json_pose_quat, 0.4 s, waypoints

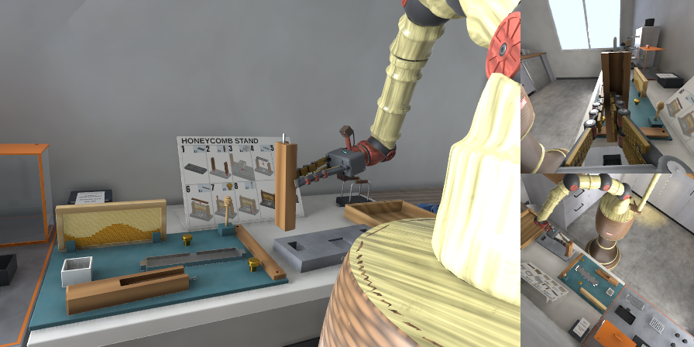R 513 -294 1066, 29 92 -28, 95 -30 0, 12. Base. Camera 23 361 1272, 67 -70 -24, -71 -70 7
{"arm": {"position": [0.513, -0.294, 1.066], "rotation": [0.355, -0.646, -0.472, -0.483], "gripper": 0.012}, "base": [0.000, 0.000, 0.000]}

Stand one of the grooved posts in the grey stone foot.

{"arm": {"position": [0.486, -0.338, 1.031], "rotation": [0.378, -0.622, -0.458, -0.510], "gripper": 0.000}}
